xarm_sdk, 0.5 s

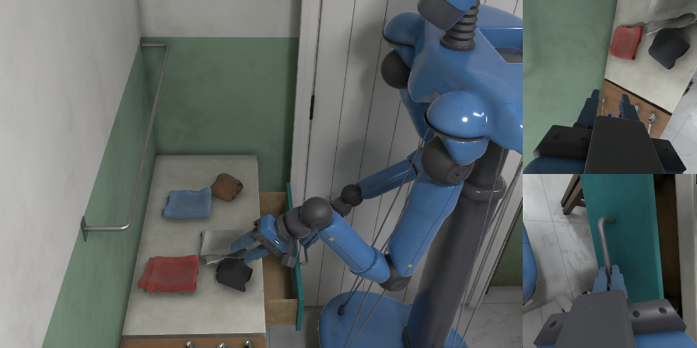R 321 -130 688, 68 29 -68, 71 0 71, 10. L 535 226 1019, 76 -9 -64, -64 0 -77, 39. Base. Camera 543 1187 2014, -4 -79 -62, -100 4 2
right.set_servo_cartesian([320.6, -130.5, 688.2, 133.9, -11.5, 102.0])
right.set_gripper_position(88)
left.set_servo_cartesian([534.8, 226.5, 1018.9, -129.9, -3.4, -93.8])
left.set_gripper_position(350)
base.move(0.0, 0.0, 0.0)

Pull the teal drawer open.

right.set_servo_cartesian([295.6, -131.0, 686.6, 138.6, -12.9, 101.0])
right.set_gripper_position(52)
left.set_servo_cartesian([534.1, 226.4, 1019.4, -129.9, -3.4, -93.8])
base.move(0.1, 0.1, 0.0)
